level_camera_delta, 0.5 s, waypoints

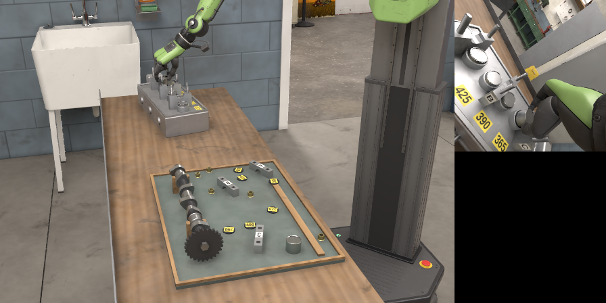R -236 583 1848, -24 93 29, -84 -5 -54, 16, tips 16 26 124, 15 68 125, 7 45 62, -10 43 56. Base. Camera 1562, -1 43 90, 100 1 0

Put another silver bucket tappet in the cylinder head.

R501503498500500501485t501517496i503483496m500500500r500500500 B500500500
